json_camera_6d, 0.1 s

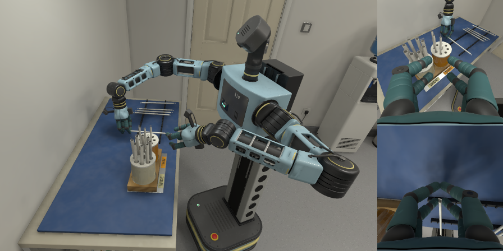R -319 25 1189, 8 86 50, -3 -50 87, 0, tips 18 -7 131, 19 7 131, -19 9 132, -19 -10 132. L -51 40 851, -68 7 73, 65 -41 64, 27, tips 19 21 131, 19 -22 131, -19 -22 131, -19 22 131. Base. Camera 795, 7 -81 -58
{"right": {"position": [-0.319, 0.025, 1.189], "rotation": [-0.997, 0.081, 0.012, -0.030, -0.500, 0.865], "gripper": 0.000, "thumb": [0.018, -0.007, 0.131], "index": [0.019, 0.007, 0.131], "middle": [-0.019, 0.009, 0.132], "ring": [-0.019, -0.010, 0.132]}, "left": {"position": [-0.051, 0.040, 0.851], "rotation": [-0.341, -0.910, -0.235, 0.648, -0.409, 0.643], "gripper": 0.027, "thumb": [0.019, 0.021, 0.131], "index": [0.019, -0.022, 0.131], "middle": [-0.019, -0.022, 0.131], "ring": [-0.019, 0.022, 0.131]}, "base": [0.000, 0.000, 0.000]}

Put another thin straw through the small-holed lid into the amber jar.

{"right": {"position": [-0.301, -0.015, 1.148], "rotation": [-0.981, 0.056, -0.187, -0.194, -0.404, 0.894], "gripper": 0.000, "thumb": [0.019, -0.007, 0.130], "index": [0.019, 0.006, 0.130], "middle": [-0.019, 0.005, 0.130], "ring": [-0.019, -0.005, 0.130]}, "left": {"position": [-0.051, 0.039, 0.851], "rotation": [-0.341, -0.910, -0.235, 0.647, -0.408, 0.644], "gripper": 0.027, "thumb": [0.019, 0.021, 0.131], "index": [0.019, -0.023, 0.131], "middle": [-0.019, -0.022, 0.131], "ring": [-0.019, 0.022, 0.131]}, "base": [0.000, 0.000, 0.000]}
